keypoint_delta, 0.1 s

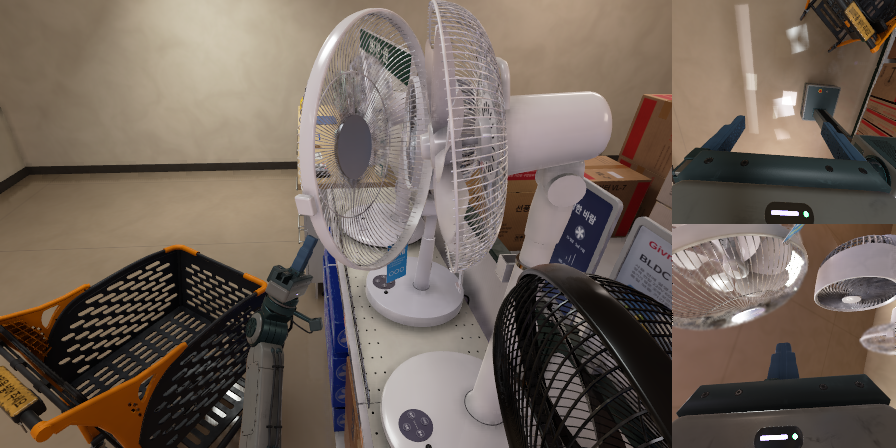R -47 431 661, 43 -82 36, 29 51 81, 0. L -1178 292 284, 0 100 0, 100 0 8, 110. Camera 1873, 1 51 86, 100 -1 0

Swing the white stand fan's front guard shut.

R487502511548516441548511444 L500500500499500500499500500
